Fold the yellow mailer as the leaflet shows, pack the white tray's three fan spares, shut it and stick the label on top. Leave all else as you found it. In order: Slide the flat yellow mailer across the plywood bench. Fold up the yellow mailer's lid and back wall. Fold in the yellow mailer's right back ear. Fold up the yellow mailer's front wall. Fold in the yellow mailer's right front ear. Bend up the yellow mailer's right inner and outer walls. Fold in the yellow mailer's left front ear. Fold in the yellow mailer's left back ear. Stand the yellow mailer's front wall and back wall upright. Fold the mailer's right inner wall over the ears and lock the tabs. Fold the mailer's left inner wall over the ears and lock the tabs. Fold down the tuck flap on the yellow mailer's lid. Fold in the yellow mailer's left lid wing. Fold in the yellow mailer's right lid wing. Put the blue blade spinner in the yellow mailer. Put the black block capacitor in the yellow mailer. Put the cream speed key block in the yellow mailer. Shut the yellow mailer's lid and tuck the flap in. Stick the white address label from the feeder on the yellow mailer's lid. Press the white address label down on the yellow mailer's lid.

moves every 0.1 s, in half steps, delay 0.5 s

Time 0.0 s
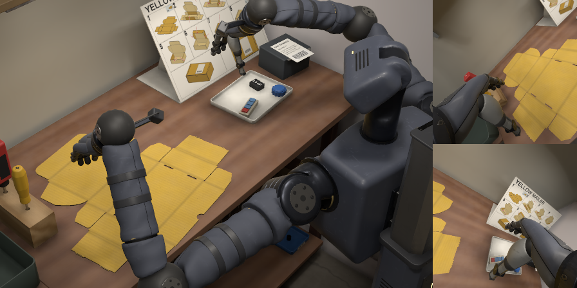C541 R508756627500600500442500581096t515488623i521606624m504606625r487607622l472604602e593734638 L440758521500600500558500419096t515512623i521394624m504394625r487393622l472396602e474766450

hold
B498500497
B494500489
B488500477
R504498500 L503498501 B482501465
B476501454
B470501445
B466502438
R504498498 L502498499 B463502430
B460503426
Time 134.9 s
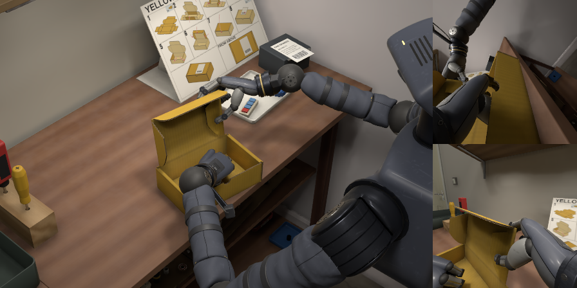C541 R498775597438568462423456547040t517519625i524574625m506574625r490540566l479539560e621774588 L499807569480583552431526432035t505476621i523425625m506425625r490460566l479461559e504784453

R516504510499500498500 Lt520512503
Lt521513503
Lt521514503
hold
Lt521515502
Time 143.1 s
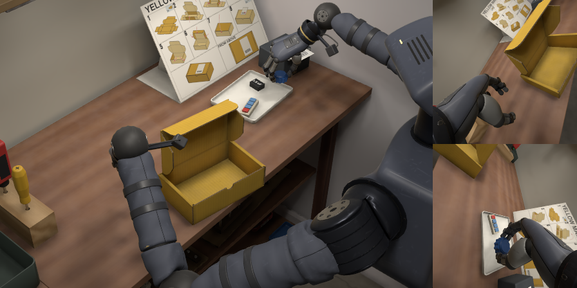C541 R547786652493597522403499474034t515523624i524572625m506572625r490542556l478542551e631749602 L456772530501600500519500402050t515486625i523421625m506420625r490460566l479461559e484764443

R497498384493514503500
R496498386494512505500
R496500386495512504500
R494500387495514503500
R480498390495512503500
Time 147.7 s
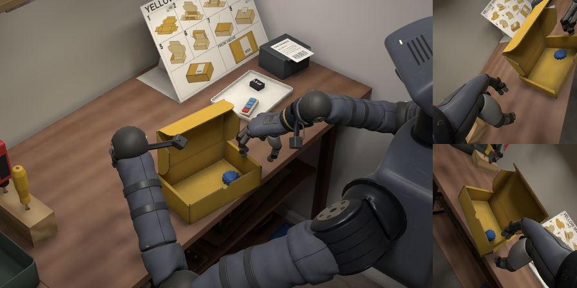C541 R528785569491599515405487530049t515515624i524579626m507579626r490540566l479539559e619774587 L456772530501600500519500402050t515486625i523421625m506420625r490460566l479461559e484764443

R492510608494516496500
R484510610495518498500
R482510609495518498500
R483508608496518497500
R483508608496518497500
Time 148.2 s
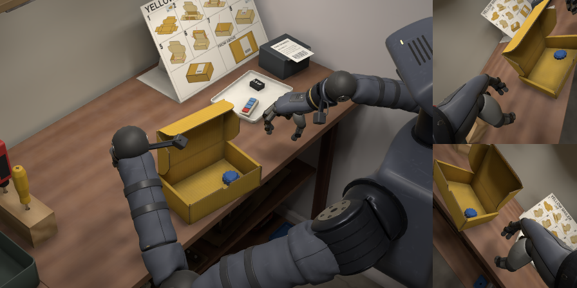C541 R543786592491599513408486537049t515515624i524579626m507579626r490540566l479539559e645764593 L456772530501600500519500402050t515486625i523421625m506420625r490460566l479461559e484764443

R483510608495518498500
R483510608495518498500
R483510608496516497500
R483510608496516497500
R483510608496518497500
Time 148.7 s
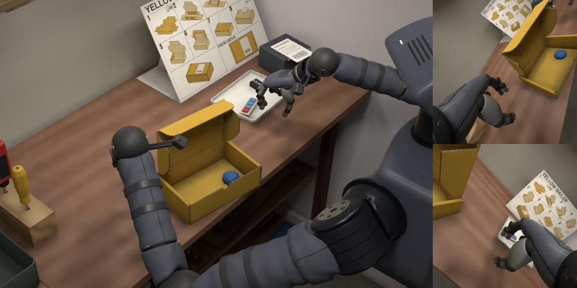C541 R539788622495600508415491552049t515515624i524579626m507579626r490540566l479539559e641762595 L456772530501600500519500402050t515486625i523421625m506420625r490460566l479461559e484764443

R483510608496518497500
R483510599497516499500
R485508589499516498500
R488506572499512498500
R494502538
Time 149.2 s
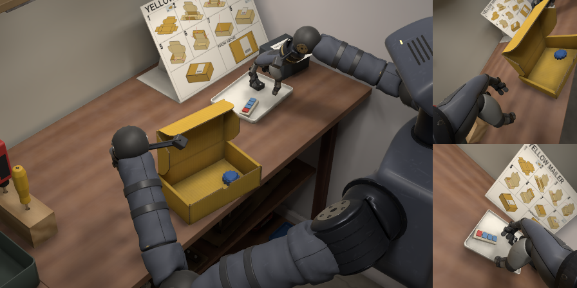C541 R535791651498600503424497565049t515515624i524579626m507579626r490540566l479539559e627759598 L456772530501600500519500402050t515486625i523421625m506420625r490460566l479461559e484764443

R498500510502502499500
hold
hold
hold
hold
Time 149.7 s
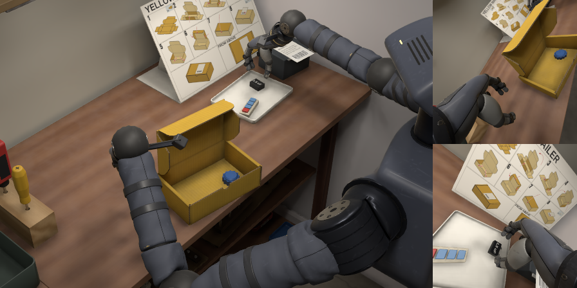C541 R532793673500600499433501574049t515515624i524579626m507579626r490540566l479539559e605749599 L456772530501600500519500402050t515486625i523421625m506420625r490460566l479461559e484764443

R501496497
R503494496
hold
hold
hold
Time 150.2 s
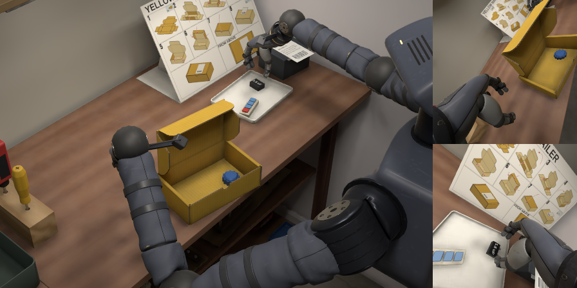C541 R532793674500600500433500575049t515515624i524579626m507579626r490540566l479539559e604748599 L456772530501600500519500402050t515486625i523421625m506420625r490460566l479461559e484764443

R500528500
R499554503500498500500
R499556503
R498538501
R500530500
R500526500
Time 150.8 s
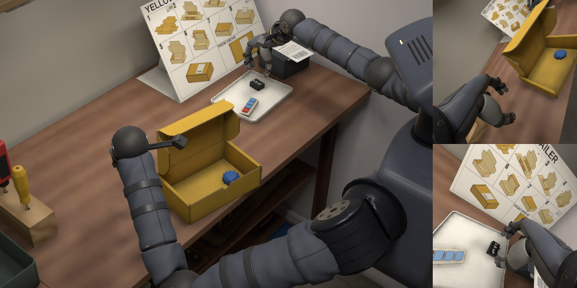C541 R532793673500600500433500575049t515515624i524579626m507579626r490540566l479539559e605748599 L456772530501600500519500402050t515486625i523421625m506420625r490460566l479461559e484764443

R500516500
R499506498
hold
hold
hold
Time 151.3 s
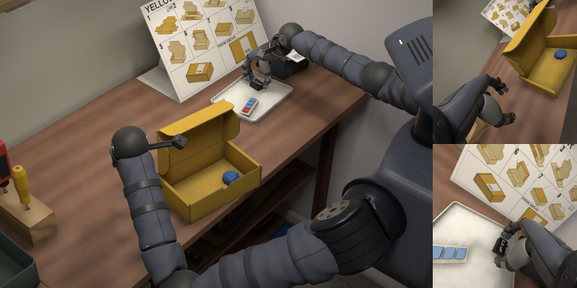C541 R532804674500600500433500574049t515515624i524579626m507579626r490540566l479539559e601751597 L456772530501600500519500402050t515486625i523421625m506420625r490460566l479461559e484764443

hold
R503502501m500500499
hold
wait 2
Rt500508500i499491500m500492501
Rt500512500i499487500m500489501
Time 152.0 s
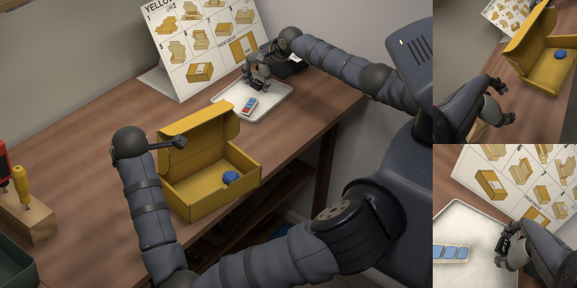C541 R532807674500600500433500574049t515515624i524579626m507579626r490540566l479539559e601751597 L456772530501600500519500402050t515486625i523421625m506420625r490460566l479461559e484764443

Rt500511500i500486499m500488500
Rt500501500i500497499m500495500
Rt501508498i499496498m500498498r500501499
Rt502517496i499494498m499495497r500500497l500500498
Rt502522494i499490498m499492497l501500497
Rr500500497
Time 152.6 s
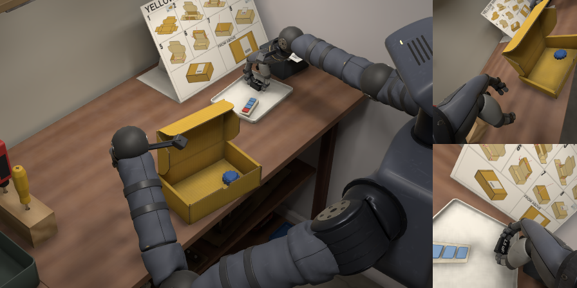C541 R532806674500600500433500574035t515521625i524571626m507571626r490540566l479539559e601751597 L456772530501600500519500402050t515486625i523421625m506420625r490460566l479461559e484764443

Rt502520495i499489498m500491497r500500497l501501497
Rm500490497r500500497
Rr500500497l500500498
Rr500500497l500500498
hold
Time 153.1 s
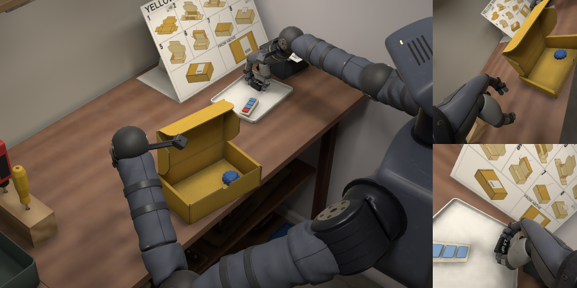C541 R532807674500600500433500574033t515522624i524570625m506571625r490540564l479539557e601751597 L456772530501600500519500402050t515486625i523421625m506420625r490460566l479461559e484764443

R500488500r500501498l500501498
R500462500
R500430496
R501406488r499501499l500501499e535480517
R506412466501500502500
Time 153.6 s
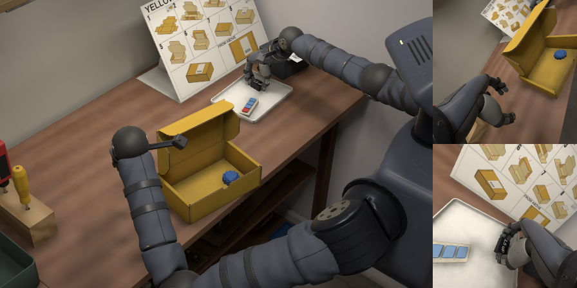C541 R532807674500600500433500574033t515522624i524570626m507570625r490540559l479540553e601752597 L456772530501600500519500402050t515486625i523421625m506420625r490460566l479461559e484764443

R509440436504502503500
R512472410504502503500r500501499
R512488396504502503500
R512496387502502504500
R513500385503502505500
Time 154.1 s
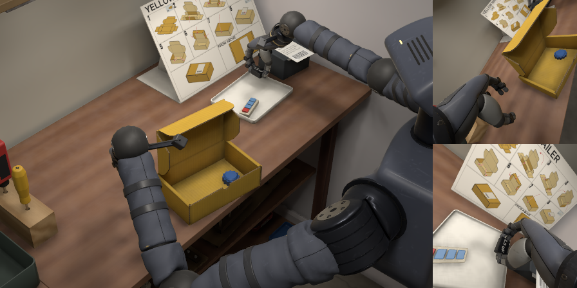C541 R532791672500600500433500574033t515522624i524570626m507570625r490541557l478541551e606749599 L456772530501600500519500402050t515486625i523421625m506420625r490460566l479461559e484764443

R515500384504500505500
R515500384504500503500
R513500385502502504500
R512502387502502504500
R514502387504502503500
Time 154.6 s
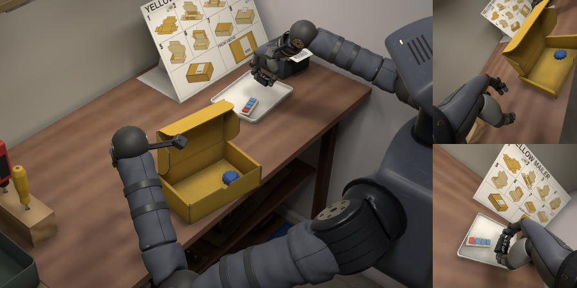C541 R535785647497600505434494575033t515522624i524570626m507570625r490542556l478542551e624757599 L456772530501600500519500402050t515486625i523421625m506420625r490460566l479461559e484764443

R513500385504502503500e506520486
R511500386504502505500
R510500387504502505500
R501500386
R477500393501500502500
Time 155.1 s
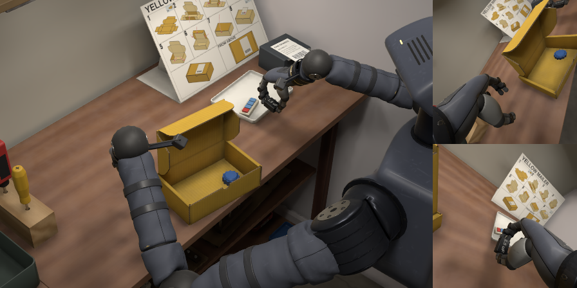C541 R539785616493599509436489576033t515522624i524570626m507570625r490542556l478542551e635764595 L456772530501600500519500402050t515486625i523421625m506420625r490460566l479461559e484764443

R450500402
R431500411e388526465
R418500422499500498500e384514463
R411500430496500497500e385506456
R405502437493500495500e390498451
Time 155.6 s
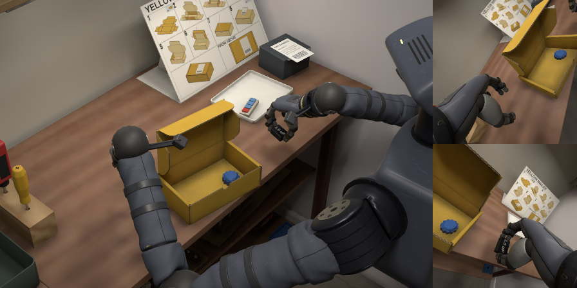C541 R540785586490599513438483576033t515522624i524570626m507570625r490542556l478542551e632771590 L456772530501600500519500402050t515486625i523421625m506420625r490460566l479461559e484764443

R402502445492500493500e396490450
R400502450489502492500e401482448
R397502452488502493500t503520495i498488497m499491497r500501499e407474445
R399510457489500492500e418472446
R410532470490500494500e438474459
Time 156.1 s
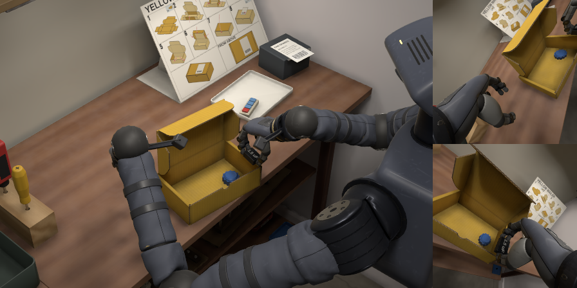C541 R520785565491599512437485577033t515522624i524570626m507570625r490542556l478542551e604777580 L456772530501600500519500402050t515486625i523421625m506420625r490460566l479461559e484764443

R428558484494500496500e462472485
R455582504496500500500e489482510
R480590514e510504511
R495572513
R501542506
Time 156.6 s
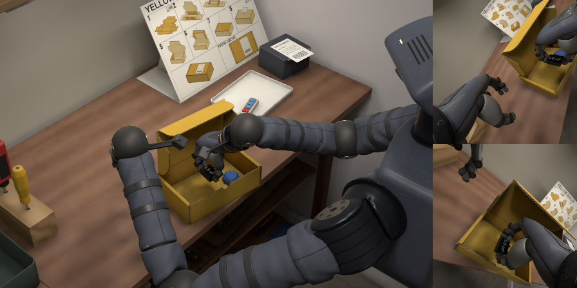C541 R493787552499600502437498578033t515522624i524570626m506570625r490543556l478542551e578772565 L456772530501600500519500402050t515486625i523421625m506420625r490460566l479461559e484764443

R503518501
hold
hold
R501500502t502518496i499489498m500492498
Rt501508499i499495499m500496499
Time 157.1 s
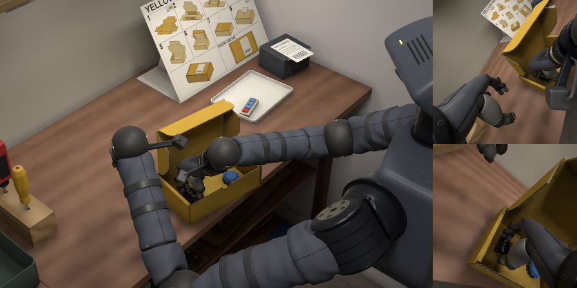C541 R485806552501600500438501578033t516522624i524570626m506570625r490543556l478542551e574770564 L456772530501600500519500402050t515486625i523421625m506420625r490460566l479461559e484764443

Rt500499500i500501500m500501500
Rt500499500i500502500m500502500
Rt500498500i500503500m500503500
Rt500497500i500504500m500504500
hold
Rt500499500i500503500
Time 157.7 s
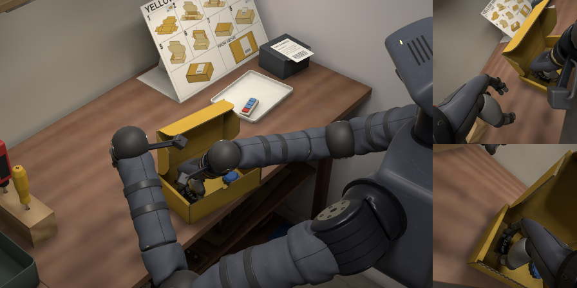C541 R485807552500600500438500578034t515521624i524570626m506570625r490543556l478542551e575771564 L456772530501600500519500402050t515486625i523421625m506420625r490460566l479461559e484764443

Ri500502500
hold
R500498500i500501500
R503468496
R506422490i500501500r500499502l500499501
R527404487503500501500r500498504l500499504
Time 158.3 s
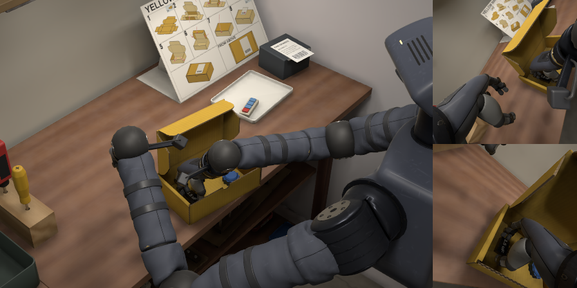C541 R485807552500600500438500578043t515517624i524576626m506576625r490543556l478542551e575771564 L456772530501600500519500402050t515486625i523421625m506420625r490460566l479461559e484764443

R553412490504498503500i500499500r500499503l500499503e510484531
R576442510506494504500i500499500r500499506l501499505
R593472535510490506500l500500503
R602492551512488506500r500499504l500500503
R604494554512488507500r500500502e605510569
R602494555512488506500r500500502l501500501
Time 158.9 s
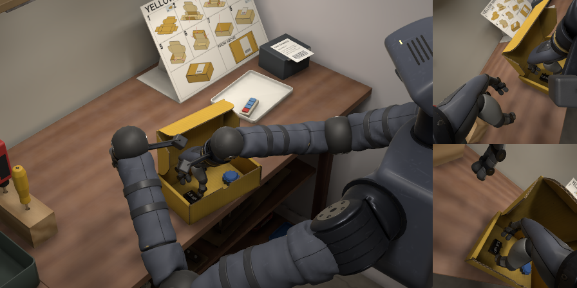C541 R487794551499600500438499578044t515518624i524577626m506576625r490542558l478541552e574768565 L456772530501600500519500402050t515486625i523421625m506420625r490460566l479461559e484764443

R599496559509490505500r500500502l501500501
R594498566506494504500
R588500573l500499501e622478545
R578502582500498500500e620464542
R566502590499496498500e619456534
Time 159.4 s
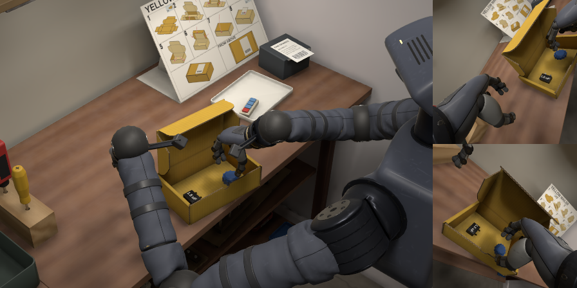C541 R511785559493599509431488572043t515518624i524576626m506576625r490540564l478540558e593770581 L456772530501600500519500402050t515486625i523421625m506420625r490460566l479461559e484764443

R536506598497492495500e592454525
R500510606495486494500
R475514610495484494500
R466514610495484494500
R466516610495484494500
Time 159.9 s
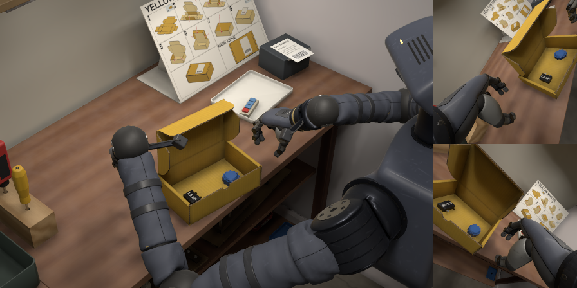C541 R535785578489598513428483567043t515518624i524576626m506576625r490540566l478539559e625766594 L456772530501600500519500402050t515486625i523421625m506420625r490460566l479461559e484764443

R466514610496482495500
R464514609496482495500
R464514609495482494500
R463516607495482494500
R462516605495482494500
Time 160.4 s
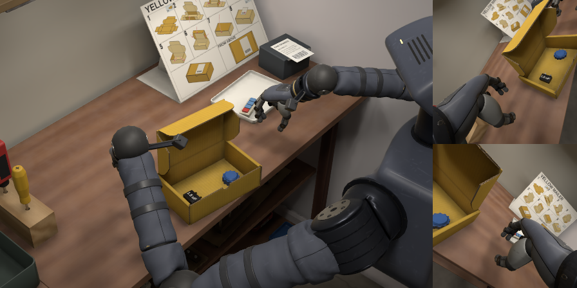C541 R536788605493599508420490559043t515518624i524576626m506576625r490540566l478539559e638756599 L456772530501600500519500402050t515486625i523421625m506420625r490460566l479461559e484764443

R471512574496488495500
R486506531
hold
hold
hold
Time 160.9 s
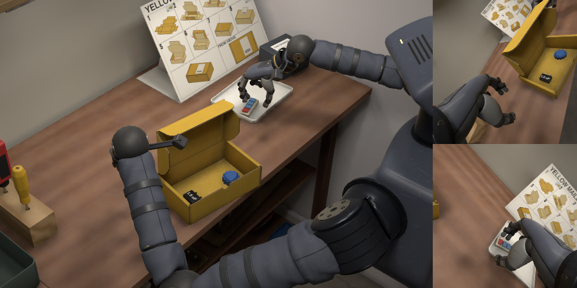C541 R527791635498600502411497545043t515518624i524576626m506576625r490540566l478539559e626752601 L456772530501600500519500402050t515486625i523421625m506420625r490460566l479461559e484764443

hold
hold
R499500498
hold
hold
